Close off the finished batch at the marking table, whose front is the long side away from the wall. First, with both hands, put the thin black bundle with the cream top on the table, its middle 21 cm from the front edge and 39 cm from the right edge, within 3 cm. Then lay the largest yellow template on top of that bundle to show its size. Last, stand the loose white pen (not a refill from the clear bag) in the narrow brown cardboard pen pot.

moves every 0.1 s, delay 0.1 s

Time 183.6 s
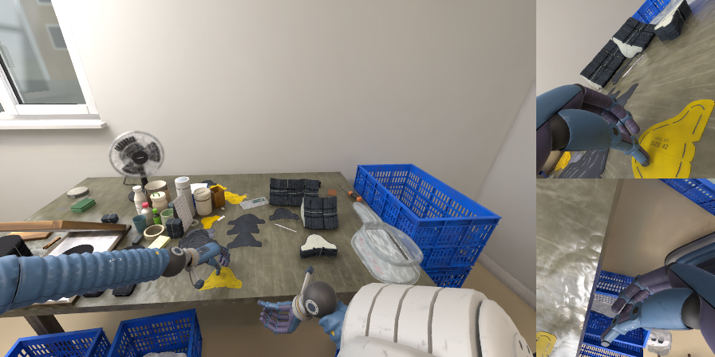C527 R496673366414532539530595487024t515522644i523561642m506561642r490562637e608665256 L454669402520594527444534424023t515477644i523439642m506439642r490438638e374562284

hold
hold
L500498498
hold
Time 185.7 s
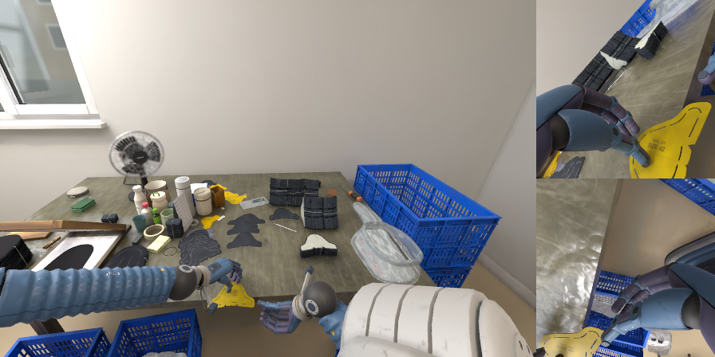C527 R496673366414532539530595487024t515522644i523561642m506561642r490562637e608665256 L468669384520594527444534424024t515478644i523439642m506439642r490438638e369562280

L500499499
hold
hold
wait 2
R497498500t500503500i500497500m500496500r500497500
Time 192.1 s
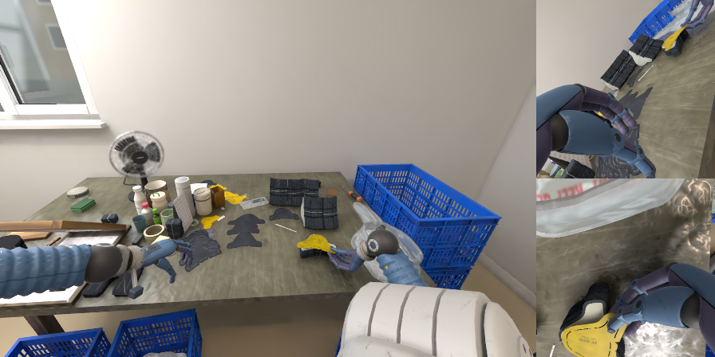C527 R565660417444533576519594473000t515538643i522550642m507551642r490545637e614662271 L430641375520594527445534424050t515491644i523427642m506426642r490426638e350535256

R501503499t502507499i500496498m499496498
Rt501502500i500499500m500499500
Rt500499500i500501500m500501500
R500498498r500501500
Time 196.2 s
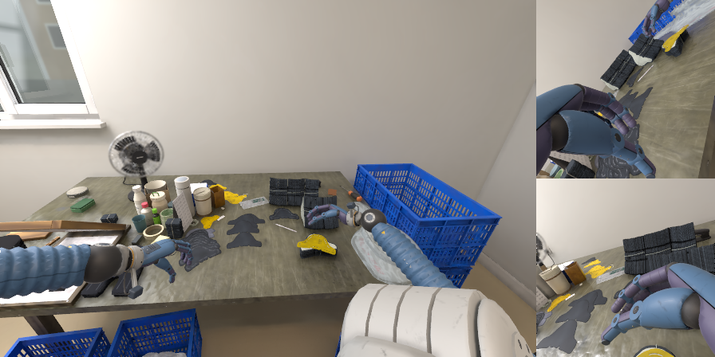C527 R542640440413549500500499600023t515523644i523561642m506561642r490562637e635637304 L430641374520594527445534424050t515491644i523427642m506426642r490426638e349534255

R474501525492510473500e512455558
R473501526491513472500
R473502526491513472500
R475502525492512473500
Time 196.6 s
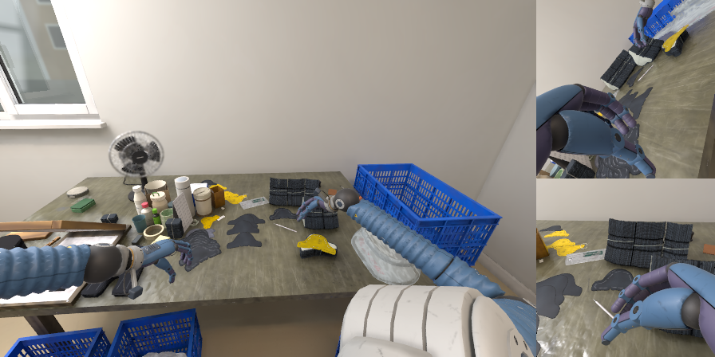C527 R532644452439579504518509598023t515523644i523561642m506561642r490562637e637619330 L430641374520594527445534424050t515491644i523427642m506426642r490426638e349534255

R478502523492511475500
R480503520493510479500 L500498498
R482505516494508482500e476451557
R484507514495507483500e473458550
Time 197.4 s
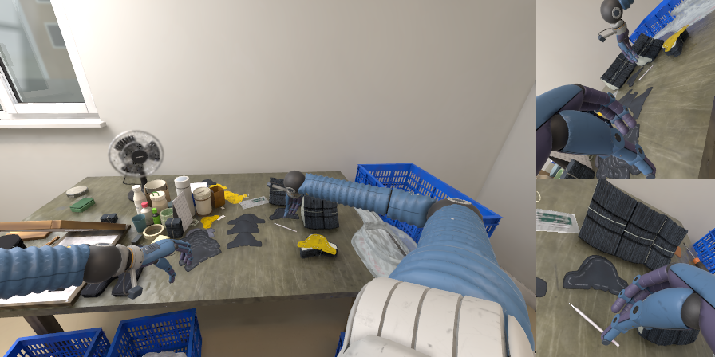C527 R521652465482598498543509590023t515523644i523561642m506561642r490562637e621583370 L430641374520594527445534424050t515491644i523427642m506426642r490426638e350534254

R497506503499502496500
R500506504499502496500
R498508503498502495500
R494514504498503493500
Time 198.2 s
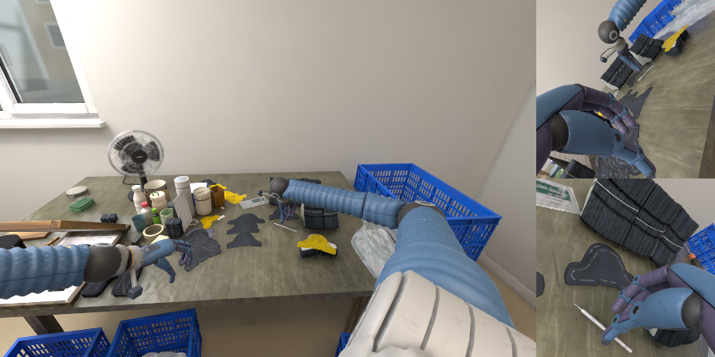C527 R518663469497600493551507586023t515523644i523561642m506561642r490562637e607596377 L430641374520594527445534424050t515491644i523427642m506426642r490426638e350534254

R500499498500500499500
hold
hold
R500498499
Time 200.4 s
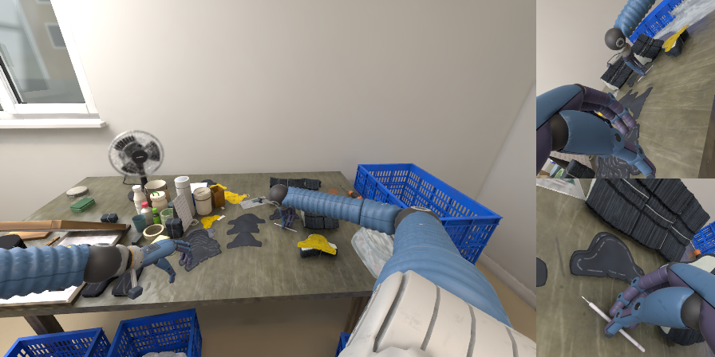C527 R519671468498600493551507586004t515534644i523552642m506553642r490553637e606599376 L430641374520594527445534424050t515491644i523427642m506426642r490426638e350534254

Ri500496500m500496500r500495500
Rt500501500i500501500m501500500
Rt500504500i500500499
Rm500500499
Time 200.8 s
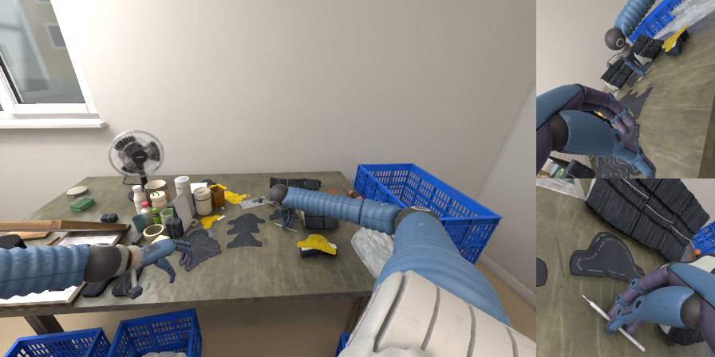C527 R519671468498600493551507586000t515536643i523551642m506551642r490547637e606599376 L430641374520594527445534424050t515491644i523427642m506426642r490426638e350534254

R500498496500498500500t500505500i500499500r500499500
R500498493500496500500m499498499
R500498489500492500500
R500499484500488500500
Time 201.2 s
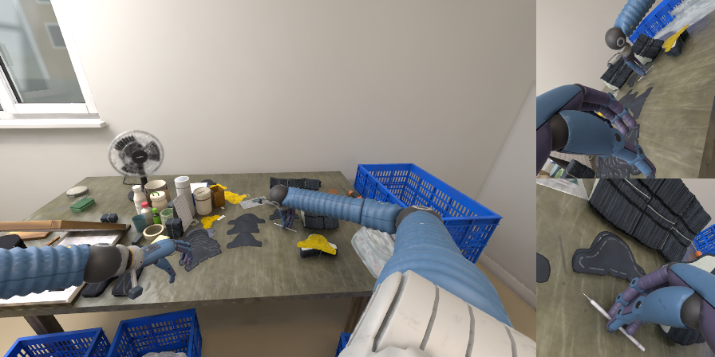C527 R519671467499600493547507588000t515538644i523552642m506551642r490546637e609595376 L430641374520594527445534424050t515491644i523427642m506426642r490426638e350534254

R500499480500484500500
R500499477500482500500
R499498476500481500500
R499498476500481500500
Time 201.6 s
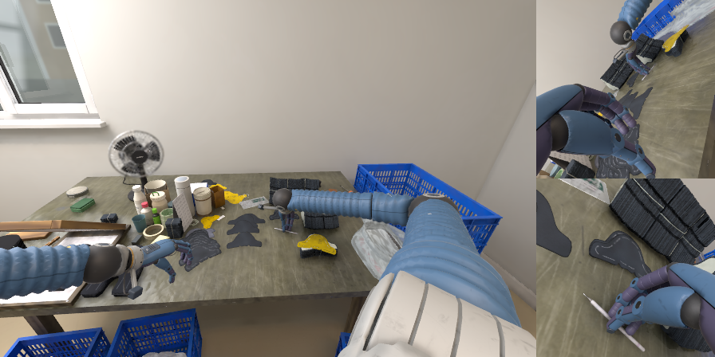C527 R519671459501600493525506597000t515538644i523551642m506551642r490546637e615580376 L430640374520594527445534424050t515491644i523427642m506426642r490426638e349534254

R499498476500482501500
R499498476500482501500
R499499475499481500500
R499499475499481500500e487450508
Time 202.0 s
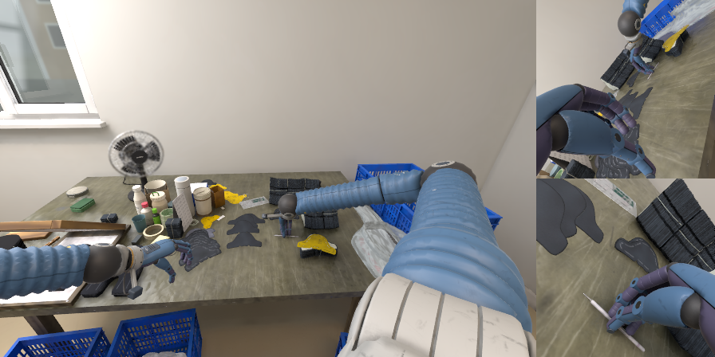C527 R518671449502600494498506600000t515538644i523551642m506551642r490546637e614554379 L430641374520594527445534424050t515491644i523427642m506426642r490426638e349534254

R499499476499481500500e487457506
R499498475499481500500e492469502
R500499475500482501500e496478499
R500499476500482501500
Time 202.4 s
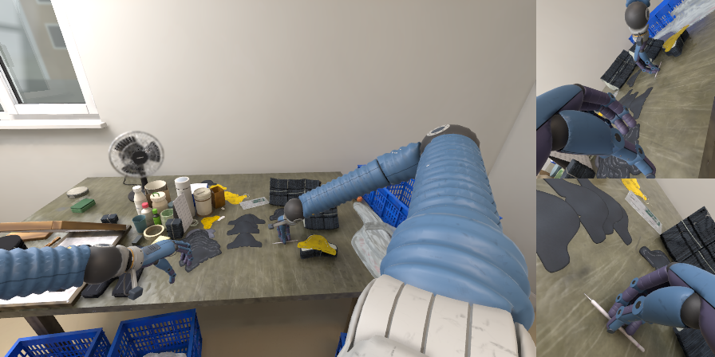C527 R518671440504600494470507595000t515538644i523551642m506551642r490546637e610537380 L430641374520594527445534424050t515491644i523427642m506426642r490426638e350535254

R499499476499481500500
R499498475499481500500
R499499475500481500500
R500499476500482500500
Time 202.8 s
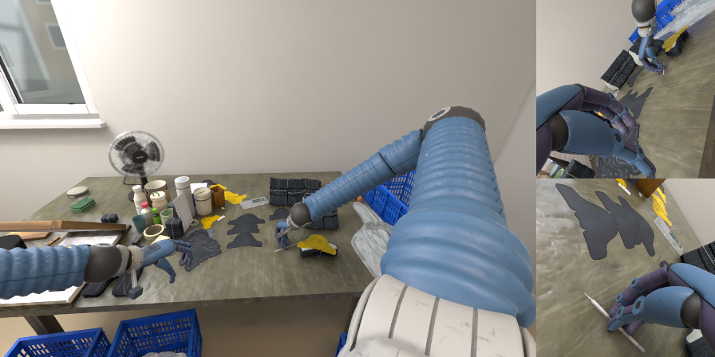C527 R517671430505600496445507583000t515538644i523551642m506551642r490546637e608528379 L430641374520594527445534424050t515491644i523427642m506426642r490426638e350534254

R500499475499482500500e499493499
R500499476500481500500e502497498
R501499476500481500500e504498497
R502499476500481500500e501497498
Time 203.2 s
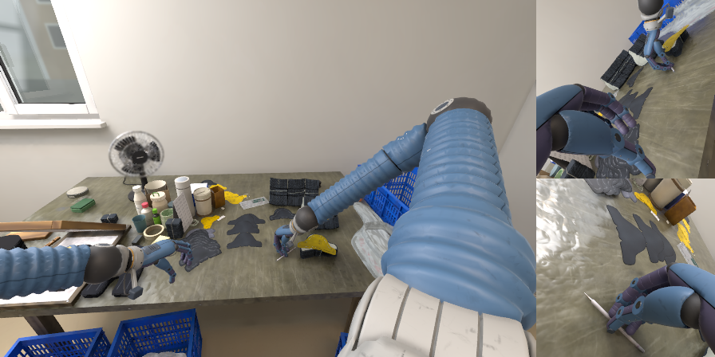C527 R517671420507600498425507565000t515538644i523551642m506551642r490546637e609525377 L430641374520594527445534424050t515491644i523427642m506426642r490426638e350535254

R502499476499481500500e497495500
R501499475499481500500
R501499476500482500500
R501499476500482500500
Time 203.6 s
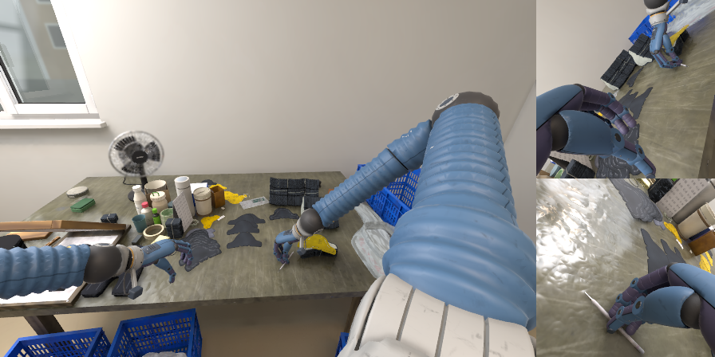C527 R518671410507600499410507542000t515538644i523551642m506551642r490546637e608520377 L430641374520594527445534424050t515491644i523427642m506426642r490426638e350534254

R502499476500481500500t501503499i499498499m500499500
R502499476500481500500
R501499475499482500500
R502498473499483500500
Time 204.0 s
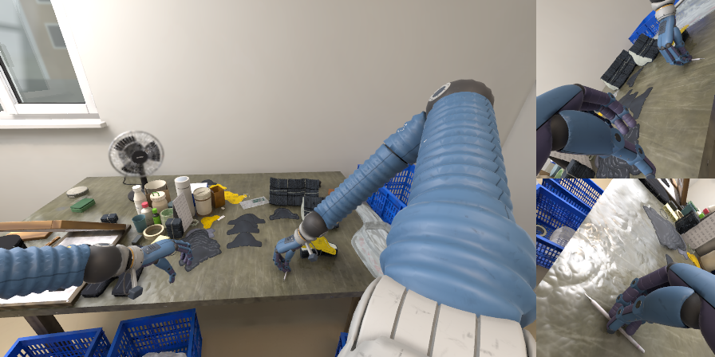C527 R519671401507600501402507516000t515538643i522551641m506551642r490546637e602514378 L430641374520594527445534424050t515491644i523427642m506426642r490426638e350534254

R502499470500485500500e487493505
R502499467500488500500
R502499467500492500500
R502499469500496500500
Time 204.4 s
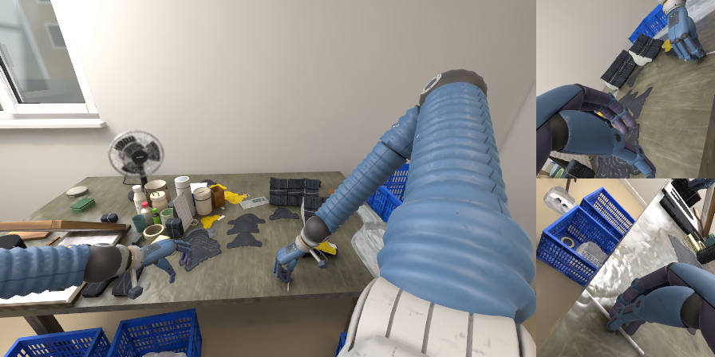C527 R520671388507600502400507496000t515538643i522551641m506551642r490546637e601511378 L430641374520594527445534424050t515491644i523427642m506426642r490426638e350534254

R502499476
R501498484
R500499492500500500500
R500499496
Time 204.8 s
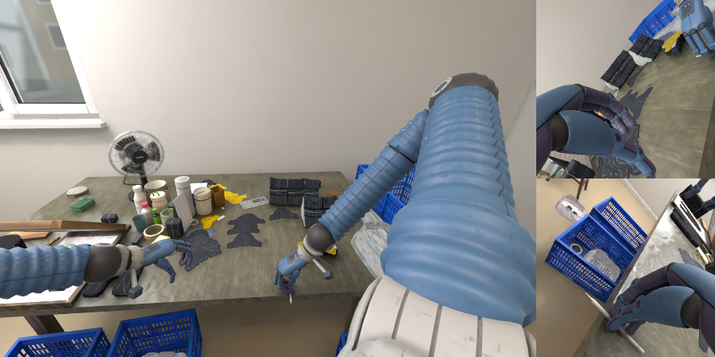C527 R520671380506600503400507494000t515538643i522551641m506551642r490546637e605514376 L430640374520594527445534424050t515491644i523427642m506426642r490426638e350534255

hold
hold
Rt500502500i500498500
Rt500501500i500499500m500499500
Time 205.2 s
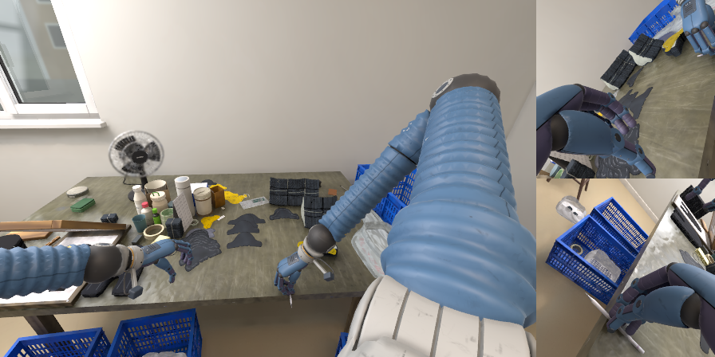C527 R520671380506600502400506494000t515538643i522551641m506551642r490546637e605513376 L430641374520594527445534424050t515491644i523427642m506426642r490426638e350534254

Rt500499500i500501500m500501500
Rr500501500
Rt500499500i500502500m500502500r500502500
Rm500502500
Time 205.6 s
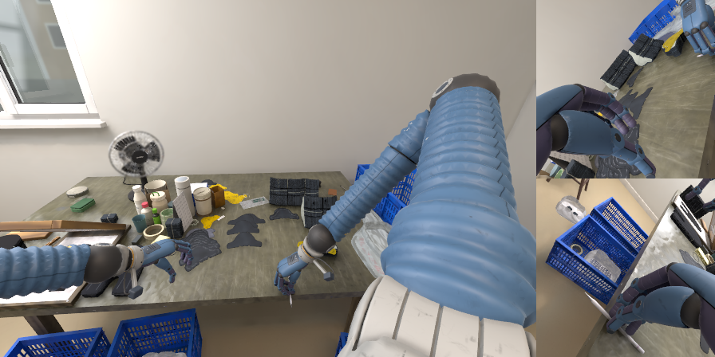C527 R520671380506600502400506494000t515537643i522552642m506552642r490547637e605513376 L430641374520594527445534424050t515491644i523427642m506426642r490426638e350534255

Rt500496500i500504500m500504500r500504500
Rt500489501i500508500m500506500r500509500
Rt500486501i500509500r500509500
Rt500486501m500502500
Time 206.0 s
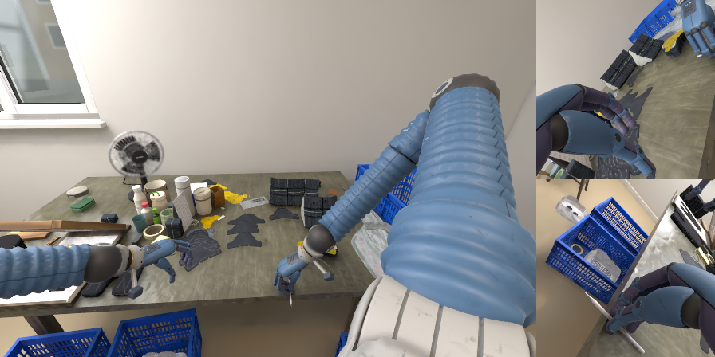C527 R520671380506600502400506494011t515532644i522558641m506557642r490553637e605513376 L430641374520594527445534424050t515491644i523427642m506426642r490426638e350534254

Rt499491500i501505501m500499500
R501497497501500500500t499497500i501502501
R501496496502500501500t500503500i501498501
R501496494503501502500t500505500i500496500
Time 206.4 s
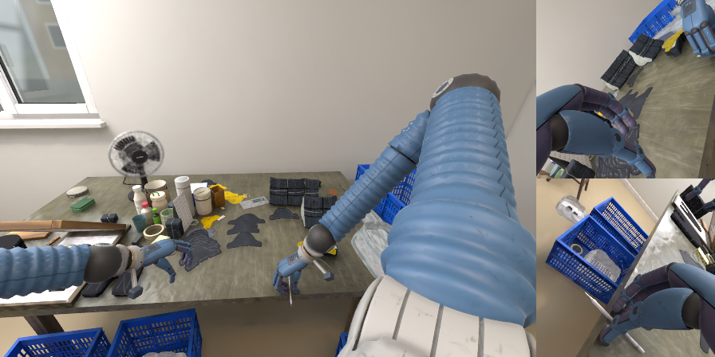C527 R520671379506600503400506494024t515521644i523563642m506557642r490557637e607514375 L430641374520594527445534424050t515491644i523427642m506426642r490426638e350534254

R501497492504502502500i500495500
R500498491505502502500i499499500
R500498490505502502500t500506500i499497499m500498499
R499498491505502502500t500501500i500499500m501500500
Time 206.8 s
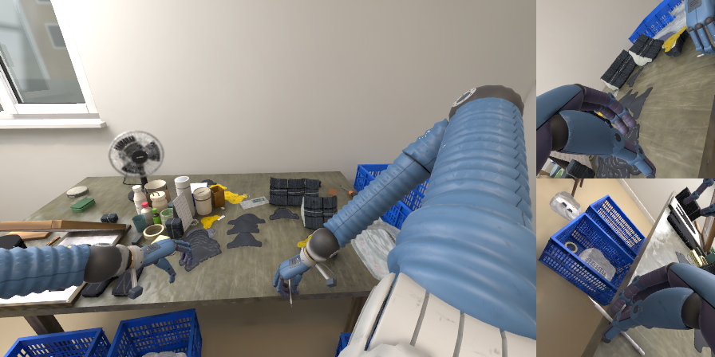C527 R520670377503600509400503496017t515526644i523558642m506557642r490557637e619522369 L430640374520594527445534424050t515491644i523427642m506426642r490426638e350534254

R500500491505502502500t500499500
R501502491504502502500m500501501
R500502490504502502500e516523490
R498503491503501501500e514521493
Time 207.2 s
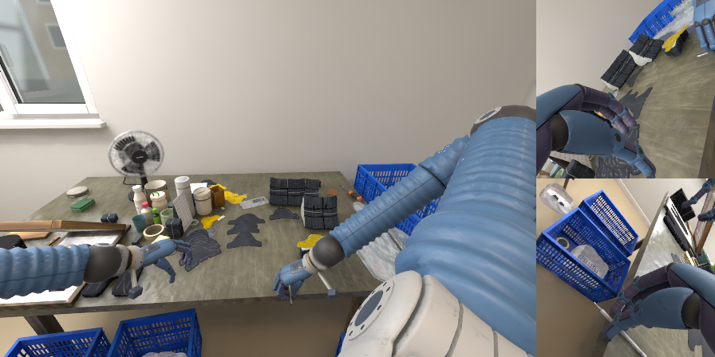C527 R520671374500599515400500500016t515526644i523557642m506557642r490557637e628531363 L430641374520594527445534424050t515491644i523427642m506426642r490426638e350534255

R498504493e508518497
R499504495501500500500e502512501
Re500507501
hold
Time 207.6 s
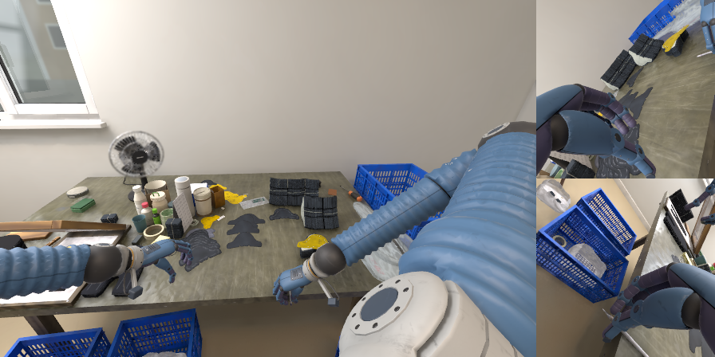C527 R519673372500598518400500500016t515526644i523557642m506557642r490557637e630536362 L430641374520594527445534424050t515491644i523427642m506426642r490426638e349535255

hold
Rt500502500i500497500m500497500r500497500
Rt500505500i500495500m500495500r500495500
Ri500495500m500495500
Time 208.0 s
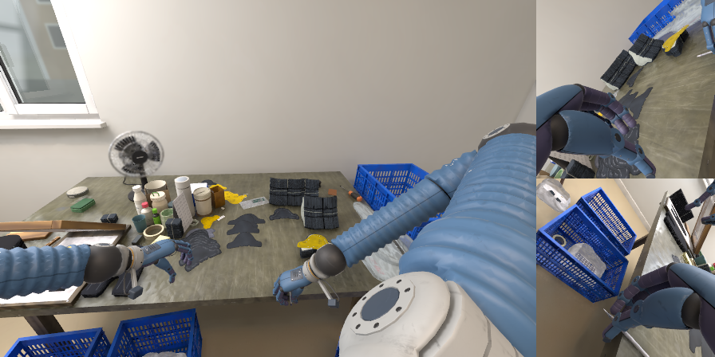C527 R519673372500598518400500500014t515527644i523556642m506555642r490556637e630536362 L430641374520594527445534424050t515491644i523427642m506426642r490426638e350534255

Ri500495500m500494500r500495500
Rt500503499i500495500m500495500r500495500
Rt500503499i500495500m500494500r500495500
Rt500499500i500499500m500499499r500495500
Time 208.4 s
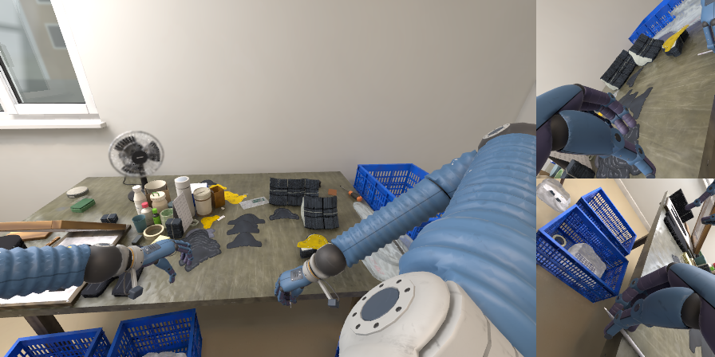C527 R519673372500598518400500500004t515530644i523550643m506549643r490549637e630536362 L430641374520594527445534424050t515491644i523427642m506426642r490426638e350534255

Rt500503500i499498498m500498498r500495500
Rt501508500i498496497
Rt501512499i499495497m500497498
Ri499495498
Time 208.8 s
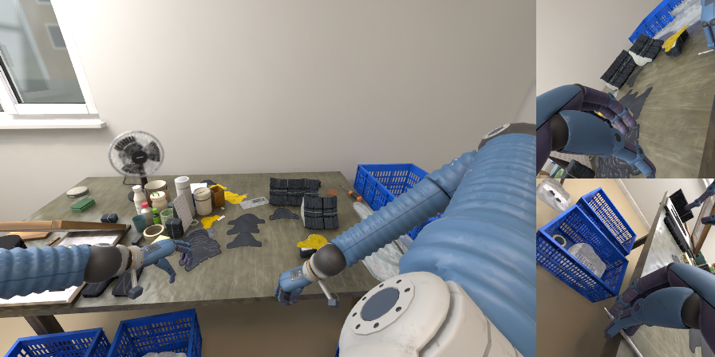C527 R519673372500598518400500500003t515531644i523550642m506549642r490544638e630536362 L430641374520594527445534424050t515491644i523427642m506426642r490426638e350534255

Ri499494498m500496498r500498499
hold
Rt500509500
hold
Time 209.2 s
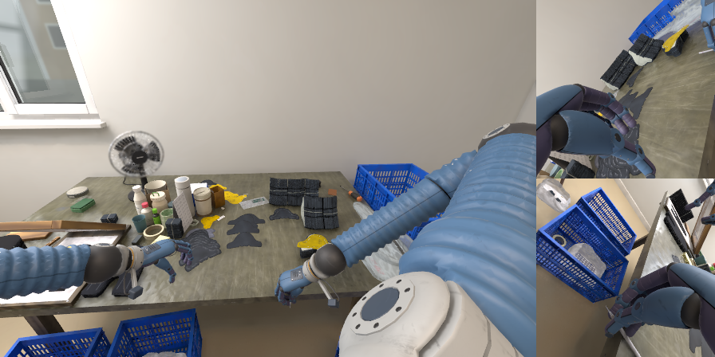C527 R519673372500598518400500500002t515532644i523550642m506549642r490544637e630536362 L430641374520594527445534424050t515491644i523427642m506426642r490426638e350534255

R500497499
R500493501
R500488504499501501500e501494497
R500481510498502502500e502488494
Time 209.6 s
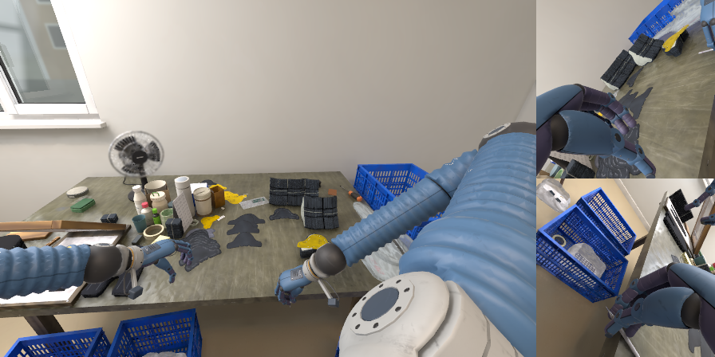C527 R519672373500598518400500500002t515532644i523549642m506549642r490543637e631534361 L430641374520594527445534424050t515491644i523427642m506426642r490426638e350534255

R499474517497504504500e501481493
R499468524496507507500e498473493
R498465530494509509500e496471494
R496466533492511510500
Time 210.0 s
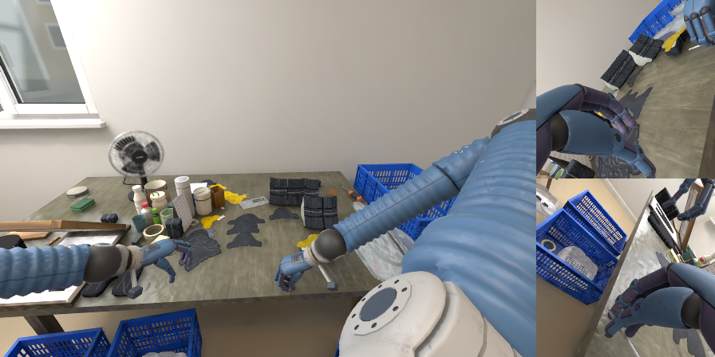C527 R518661381493599512401492508002t515532644i523549642m506549642r490543637e631523357 L430641374520594527445534424050t515491644i523427642m506426642r490426638e349534255

R492469536492512511500
R488474536492512512500
R485477536492512512500
R483479535491512512500
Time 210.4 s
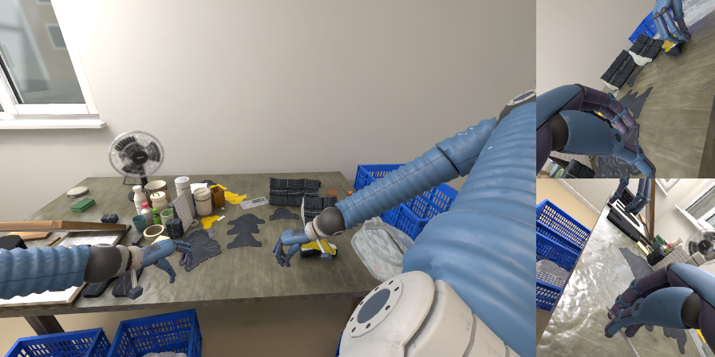C527 R513649396479598502406479527002t515532644i523549642m506549642r490543637e629518358 L430641374520594527445534424050t515491644i523427642m506426642r490426638e350535255

R481480535492513512500
R480481534492513512500
R479481534492512512500
R480482534492512512500
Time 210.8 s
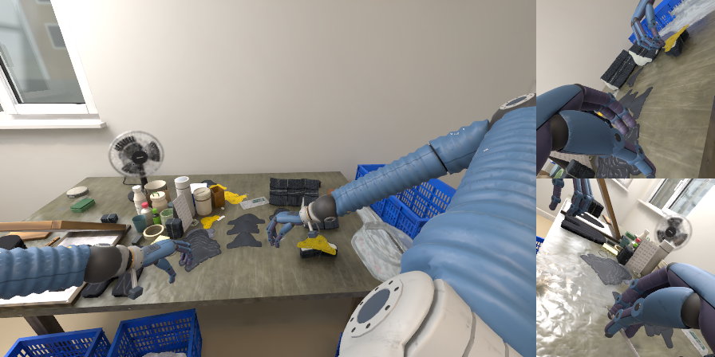C527 R504641411462592495417468547002t515532644i523549642m506549642r490543637e628524361 L430641374520594527445534424050t515491644i523427642m506426642r490426638e349535254

R480482534492512512500
R480481534492513511500
R480481534492513511500
R479482534492512512500
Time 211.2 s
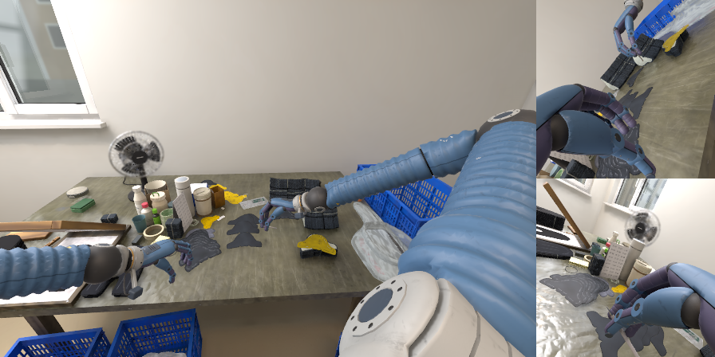C527 R495633426446584492433463565002t515532644i523549642m506549642r490543637e628534364 L430641374520594527445534424050t515491644i523427642m506426642r490426638e349535254

R479483535493512512500
R478485536492512511500
R477486537492512511500
R478490538493512510500
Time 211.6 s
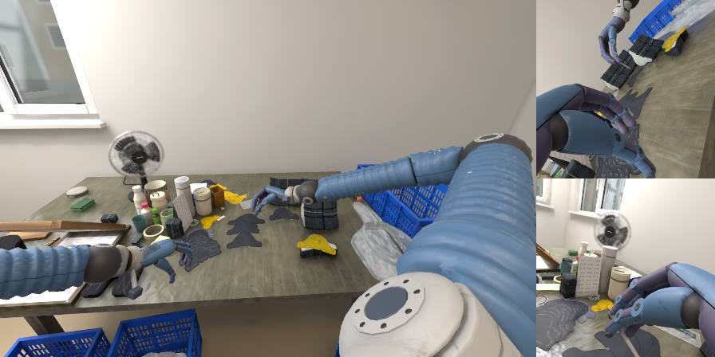C527 R484627442431572492452463580002t515532644i523549642m506549642r490543637e625548369 L430641374520594527445534424050t515491644i523427642m506426642r490426638e349535254

R477492539494511510500
R476494540494511510500
R476494539494511510500
R480495532495510508500m500497499
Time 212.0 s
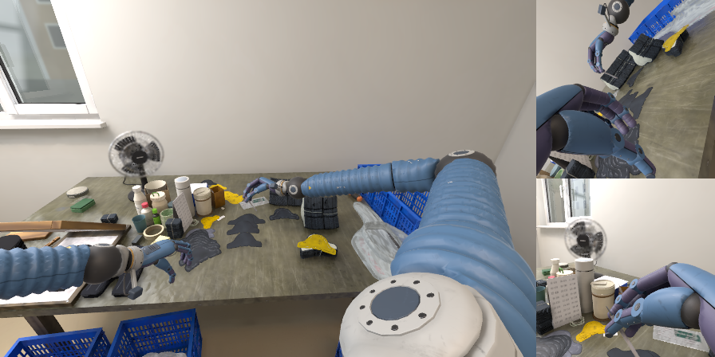C527 R474624460420560497471466589002t515532644i523549642m506549642r490543637e617559377 L430641374520594527445534424050t515491644i523427642m506426642r490426638e349535254

R485496524496507505500
R488495519497506505500
R488495518497506505500
R484495523496507506500e478510515
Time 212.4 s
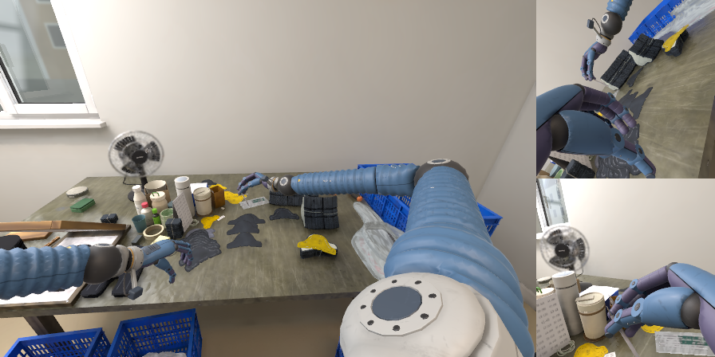C527 R468622471415553501483470594002t515532644i523549642m506549643r490543637e611565381 L430641374520594527445534424050t515491644i523427642m506426642r490426638e349534254

R479494532494509507500e470509519
R473492542493511510500e460509524
R469492548492513511500e452507527
R470492547492512511500e451503525
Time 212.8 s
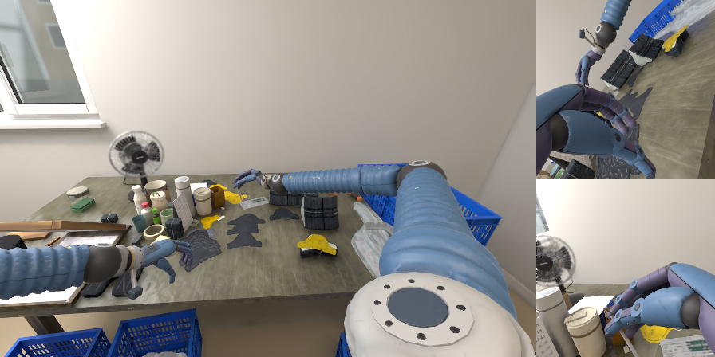C527 R458620486410543508498478597002t515532644i523549642m506549643r490543637e597567389 L430641374520594527445534424050t515491644i523427642m506426642r490426638e349534254

R472493544492512510500e450499523
R474493542493512510500e449501521
R473494539493511509500e450507518
R472497536494510508500e447508517
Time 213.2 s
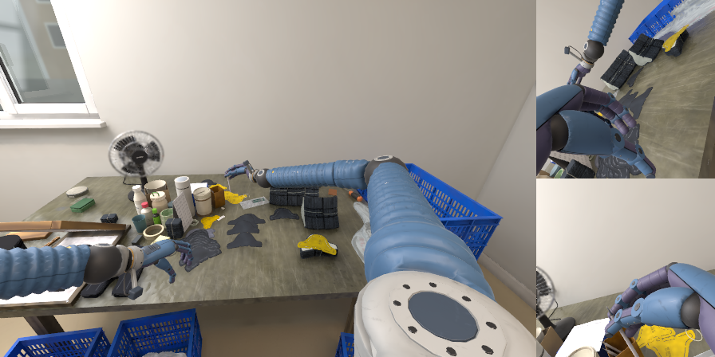C527 R446618506406530518516490598002t515532644i523549642m506549643r490543637e578567397 L430641374520594527445534424050t515491644i523427642m506426642r490426638e350534254

R472500533495508507500e447506514
R473498528496506505500
R476502521497505503500
R481503515498504502500
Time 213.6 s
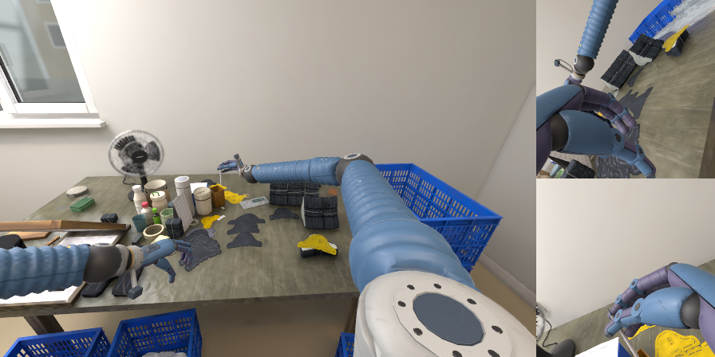C527 R435617520406523525526499597002t515532644i523549642m506549643r490543637e559568402 L430641374520594527445534424050t515491644i523427642m506426642r490426638e350534254

R487501509
R493500505500501501500
hold
R500498499500501500500
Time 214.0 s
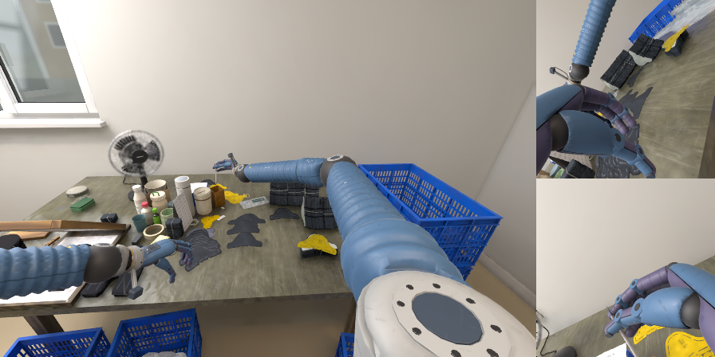C527 R430619525406522527528501596002t515532644i523549642m506549643r490543637e553571403 L430641374520594527445534424050t515491644i523427642m506426642r490426638e350534254

hold
hold
hold
hold
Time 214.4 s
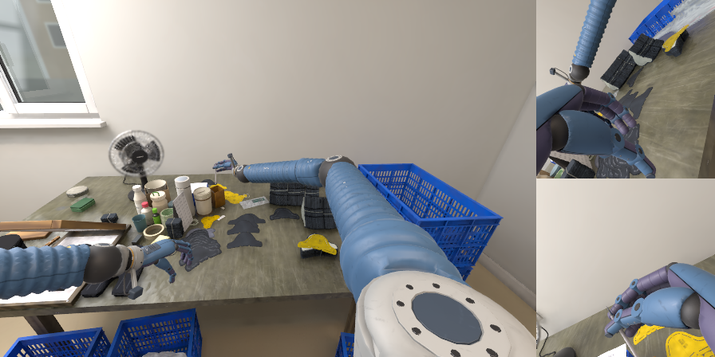C527 R430619525407522528529501596002t515532644i523549642m506549643r490543637e553570403 L430641374520594527445534424050t515491644i523427642m506426642r490426638e350534254

hold
R501495497
hold
hold
hold
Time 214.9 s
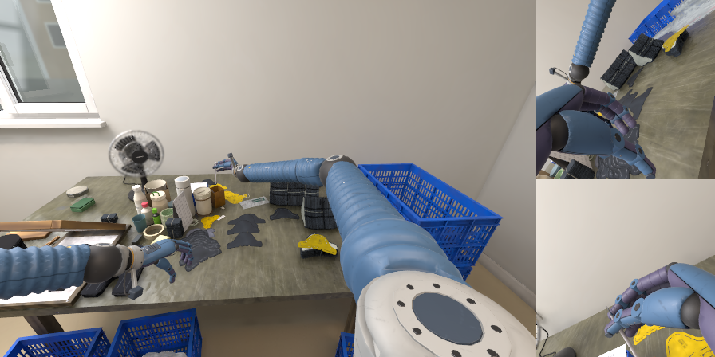C527 R430618525407522528529501596002t515532644i523549642m506549643r490543637e553570403 L430641374520594527445534424050t515491644i523427642m506426642r490426638e350534254

R500500499501499499500
R499504500503499498500
R498511501504499498500
R498516500504499498500
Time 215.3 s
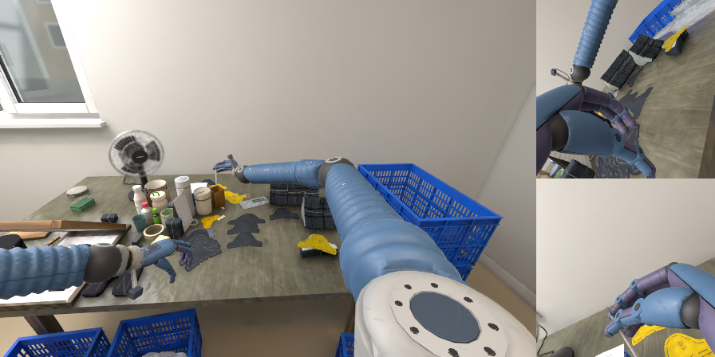C527 R430621525407523527528497596002t515532644i523549642m506549643r490543637e552573402 L430641374520594527445534424050t515491644i523427642m506426642r490426638e350534254

R499519499
R500519498
R500519497501500500500
R499519495
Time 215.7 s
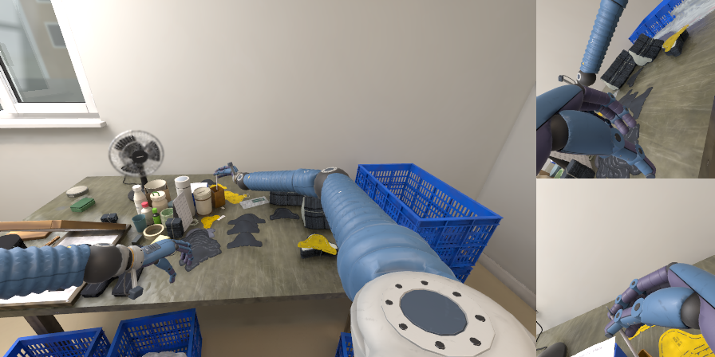C527 R430631526407524527527495596002t515532644i523549642m506549643r490543637e550582401 L430641374520594527445534424050t515491644i523427642m506426642r490426638e350534254

R499519495
R500517496
R500513496
R500506497
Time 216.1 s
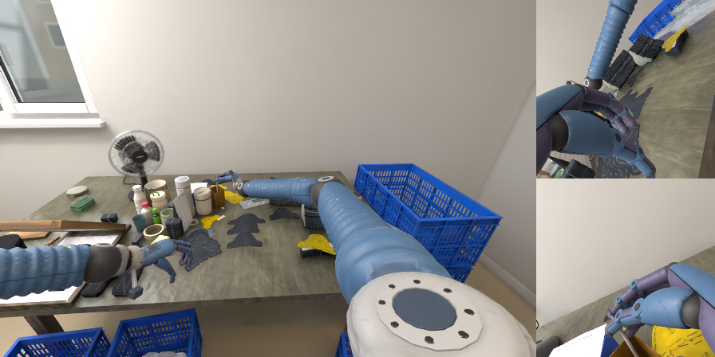C527 R429640525407524527527494596002t515532644i523549642m506549643r490543637e548588400 L430641374520594527445534424050t515491644i523427642m506426642r490426638e350534254

R500501497
hold
hold
Rt500507500i499496499r500500501
Rt500502500i500499500m500499500r500500501
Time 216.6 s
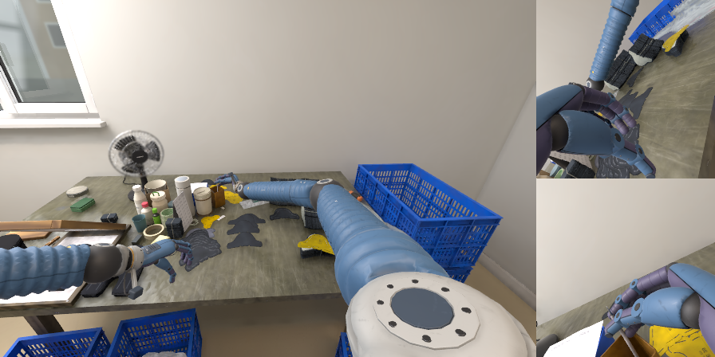C527 R429641525407524527527494596002t515532644i523549642m506549643r490543637e547589400 L430641374520594527445534424050t515491644i523427642m506426642r490426638e350534254

Rt500499500i500501500m500501500r500500499
Rr500501499
Rt500499500i500501499m500501499
Rt500499500r500502500
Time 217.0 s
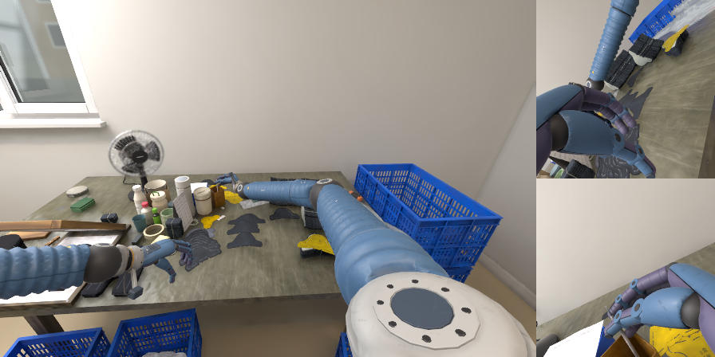C527 R429641525407524527527494596005t515531644i523551643m506550643r490544637e547589400 L430641374520594527445534424050t515491644i523427642m506426642r490426638e350534254

Rt500497501i500503500m500503500r500504500
Rt500492500i500507500m500508500r500509500
Rt500492500i500508500m500509500r500511500
Rt500495500r500511500
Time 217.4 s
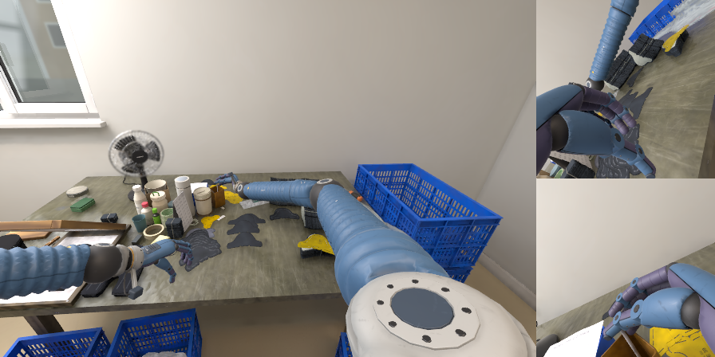C527 R429641525407524527527494596015t515526645i523556642m506556642r490551637e547589400 L430641374520594527445534424050t515491644i523427642m506426642r490426638e350534254

Rt500499500r500508500
hold
Rt500498500i500503500m500502500r500504501
R500493497t500494500i500506500m500506500r500506500
